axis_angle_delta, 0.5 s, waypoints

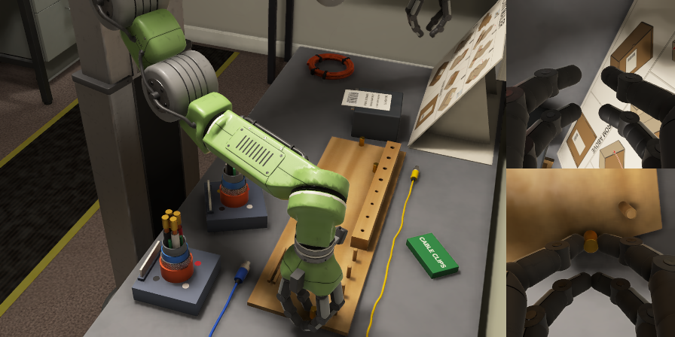R 511 -287 833, 0 -1 -100, 100 -5 0, 8, tips 19 -11 147, 18 13 147, -18 7 146, -18 -6 146. L 354 574 978, 0 0 -100, 82 58 0, 15, tips 18 16 147, 18 -15 147, -18 -15 147, -18 15 147. Base. Camera 794 -866 1626, -45 66 -61, 83 56 0

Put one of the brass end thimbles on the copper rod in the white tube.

right position: -1.3 0.8 3.6; rotation: 0.05 0.03 1.00 4.6; gripper: 0.0; thumb: 0.0 0.4 -0.2; index: 0.0 -0.7 -0.2; middle: 0.0 -0.3 -0.2; ring: 0.0 0.3 -0.1
left position: 0.0 0.0 0.0; gripper: 1.5; thumb: 0.0 0.1 -0.1; index: 0.0 0.0 0.0; middle: 0.0 0.0 0.0; ring: 0.0 0.0 0.0
base: 0.0 0.0 0.0
